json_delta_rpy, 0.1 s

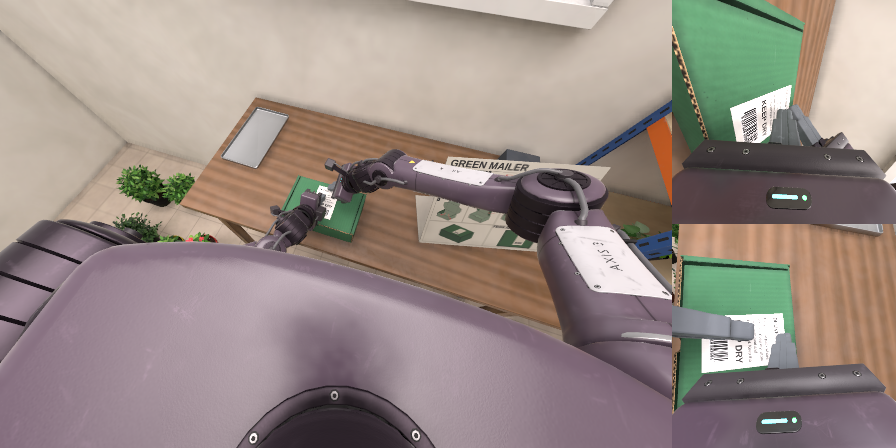R 518 153 914, 22 56 -80, 97 -4 25, 0. L 466 172 923, 84 -8 -54, 54 -2 84, 0. Base. Camera 111 18 1558, 40 12 -91, 28 -96 0

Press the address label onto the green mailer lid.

{"right": {"position": {"x": 0.1, "y": -0.4, "z": 0.0}}, "left": {"position": {"x": -0.3, "y": -0.4, "z": -5.6}, "rotation": {"roll": 0.3, "pitch": 0.1, "yaw": 0.1}}}
